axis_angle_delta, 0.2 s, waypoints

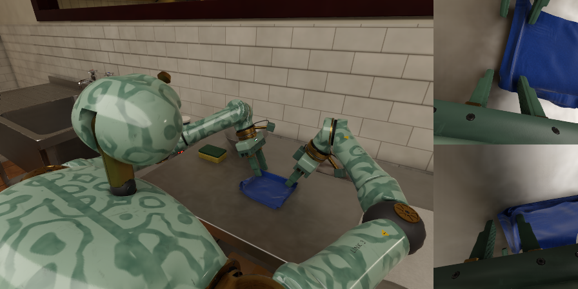R 646 -116 919, -1 44 -90, -100 -1 1, 33. L 645 -9 920, -1 -45 -89, -100 0 1, 38. Camera -32 -298 1384, 73 51 -45, 57 -82 -1

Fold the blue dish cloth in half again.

right position: 0.3 0.0 0.0; rotation: -0.50 -0.27 0.82 0.7; gripper: 5.1
left position: 0.3 -0.1 0.1; rotation: 0.50 0.22 0.84 0.5; gripper: 4.9
